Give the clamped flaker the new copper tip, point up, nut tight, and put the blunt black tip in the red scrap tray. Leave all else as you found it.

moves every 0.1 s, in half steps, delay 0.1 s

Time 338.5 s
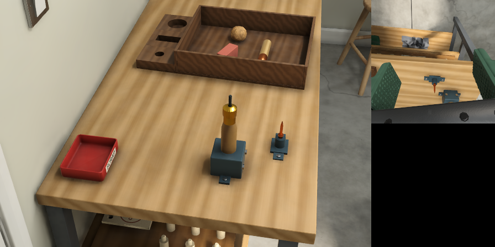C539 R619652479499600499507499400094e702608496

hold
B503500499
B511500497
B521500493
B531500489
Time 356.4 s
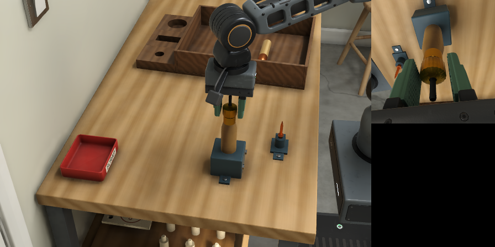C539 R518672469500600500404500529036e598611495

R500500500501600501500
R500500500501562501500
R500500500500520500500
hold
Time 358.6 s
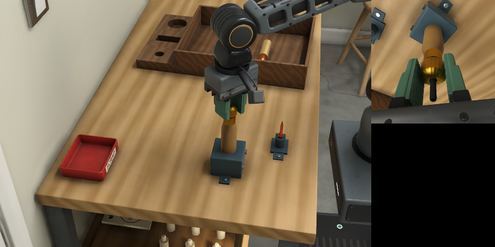C539 R518672469499600500423499436028e599611495

R503498500500394497500
R503498500500394497500
R503498500502392496500
R503498500502392496500
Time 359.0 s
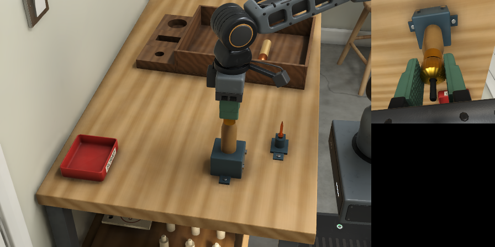C539 R518672469499600499494499400028e599611496

R501498501500394497500
R501498501501394499500
R501498501501394499500
R501498501500394497500
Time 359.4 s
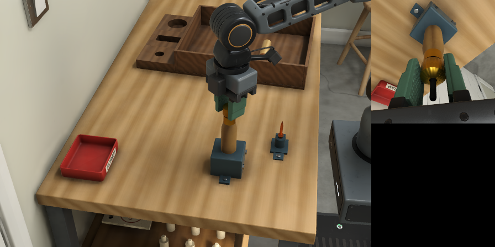C539 R518672469500600500569500428028e598611496

R501498501500392497500
R501498501499392499500
R501498501499394499500
R500498503500394497500
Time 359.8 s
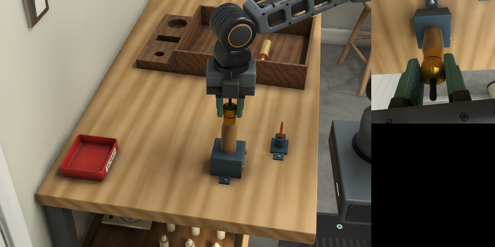C539 R518671469500600500600500502028e598611495

R500498503500392497500
R500498503500392497500
R499500501500394497500
R500500500500394497500
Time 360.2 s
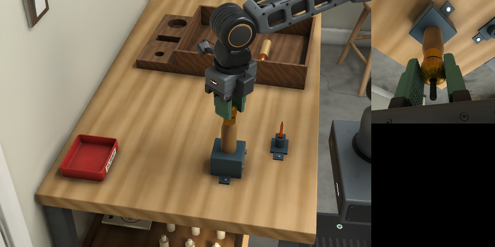C539 R518671469499600500566501575028e598611495

R500500500500394497500
R500500500499400499510
R499500501500438500508
R499500501501480499500
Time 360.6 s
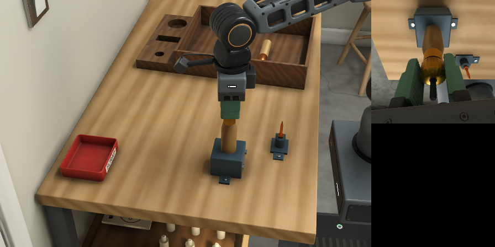C539 R518671469500600500498500600028e598611495

hold
R500500500
hold
R500498500500508500500
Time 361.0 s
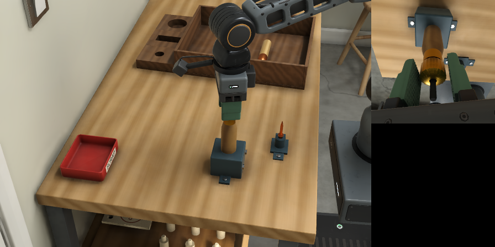C539 R518671469500600500494500600036e598611495

R500500500500544500500
R500500500500582500500
R500500500501598501500
R501500501501602501500
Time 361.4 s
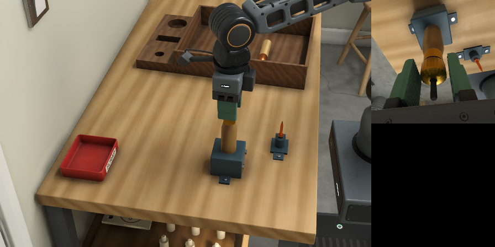C539 R518671469500600500536500593036e598611495

R503500500500602500500
R500500500500602500500
R499500501501602501500
R500500500501602501500
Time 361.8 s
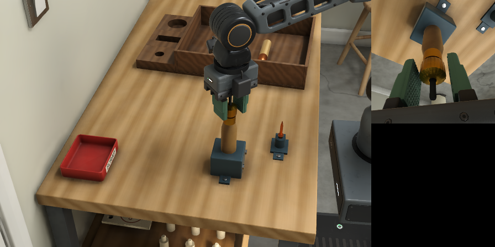C539 R518671469500600500592500540036e598611495

R500498500500602500500
R500500500500600500500
R500500500500602500500
R500500500500602500500
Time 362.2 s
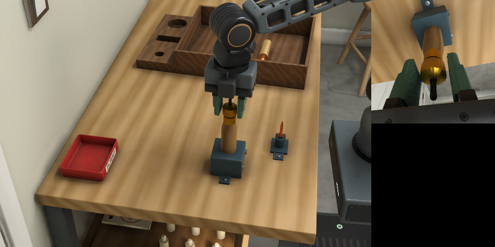C539 R518671469500600500593500464036e598611495

R500500500501602501500
R500500500501602501500
R500498500500602500500
R500500500500602500500
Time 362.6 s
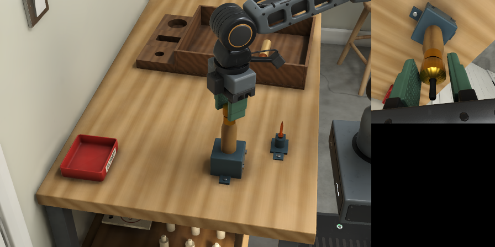C539 R518671469500600500540500409036e598611495

R500500500500602500500
R500500500500602500500
R499500501500600500500
R500500500501602501500
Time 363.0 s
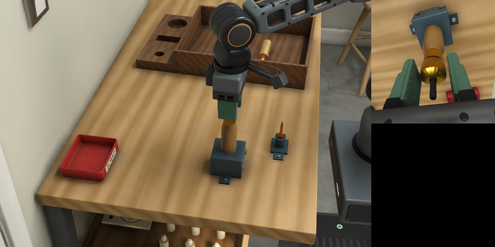C539 R518671469500600500464500407036e598611495

R501500501501602501500
R501500501500600500500
R500500500500602500500
R499500499500596500500
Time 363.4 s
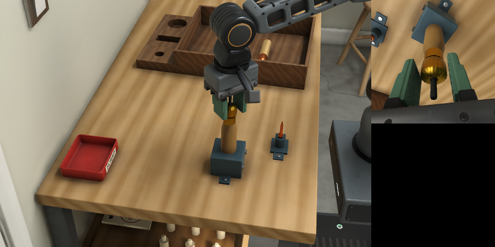C539 R518671469500600500409500459036e598611495

R500500500500558500500
R500500500500518500500
hold
R500500500500500500463
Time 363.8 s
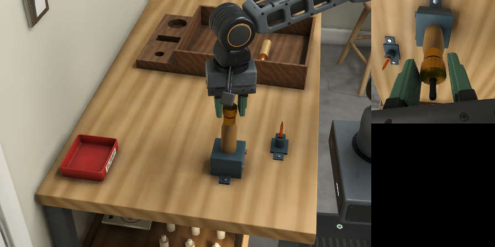C539 R518671469500600500400500494036e598611495

hold
hold
hold
hold
hold
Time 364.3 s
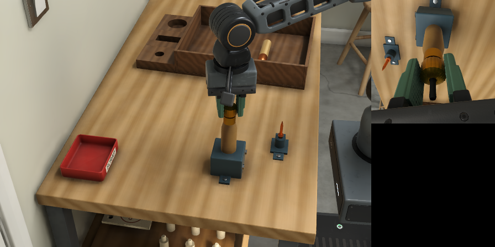C539 R518671469500600500400500495029e598611495

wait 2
R500498500500456500500
R500496500500412500500
R500496500500400500500
R500494500500398500500
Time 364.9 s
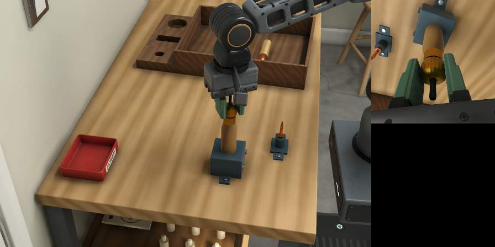C539 R518671469500600500407500462028e598611495

R500492500499398499500
R501492501499398499500
R501492501499398499500
R501492501499398499500
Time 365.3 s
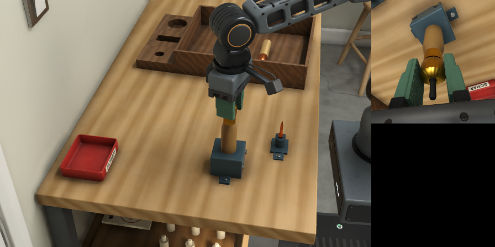C539 R518671469500600500461500408028e598611495

R501492501499398499500
R501492501500398500500
R501492501499398499500
R501492501499398499500
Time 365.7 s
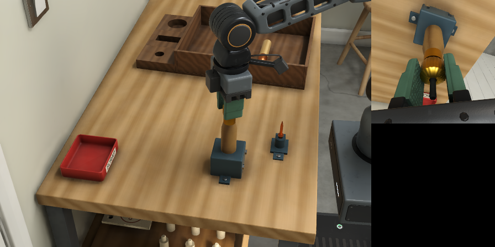C539 R518671469500600500537500407028e598611495

R501492501499398499500
R501492501499398499500
R501492501499398499500
R501492501499398499500
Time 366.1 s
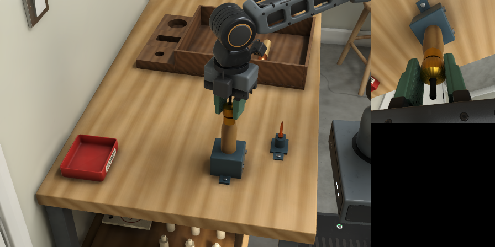C539 R518671469500600500592500461028e598611495

R501492501499398499500
R500492503499398499500
R500492503499398499500
R500492503499398499500
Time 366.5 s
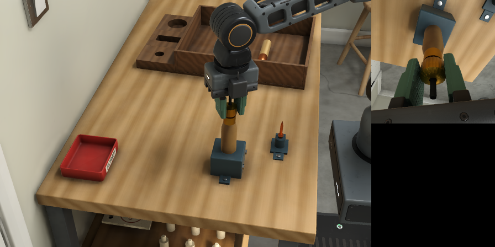C539 R518671469500600500593500537028e598611495

R500492503500398497500
R500500500501398499500
R500502500500398500500
R501502501500406500500
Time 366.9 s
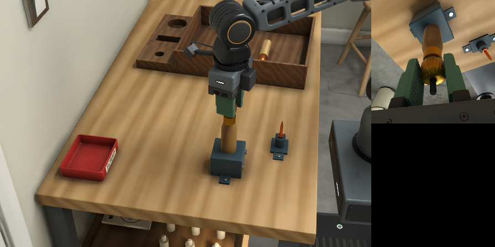C539 R518670469500600500539500592028e598611495

R500502500500440500500
hold
hold
hold
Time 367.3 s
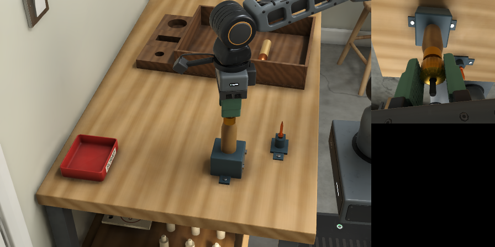C539 R518670469500600500494500600028e598611495

R500474500
R500448500
R500440500
R503444497
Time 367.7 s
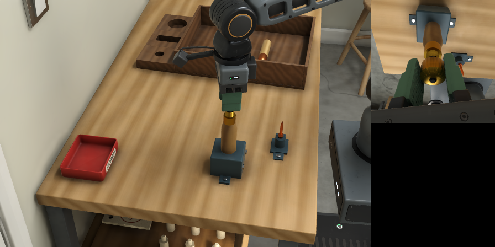C539 R518665469500600500494500600028e599611496

R517452489499496499500
R538468479500490500500
R556510470500486500500
R568550465500484500500
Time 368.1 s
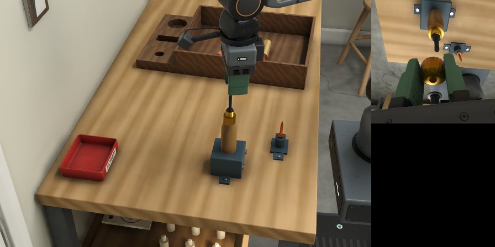C539 R522655467500600500491500600028e602610496

R562574467500484500500
R551588472499486499500
R539596478499488499500
R530600483500490500500
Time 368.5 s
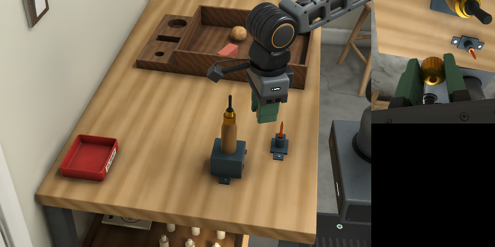C539 R536670459500600500479500598028e611608498

R525602488500492500500
R517602492
R512600495500498500500
R507592496500498500500
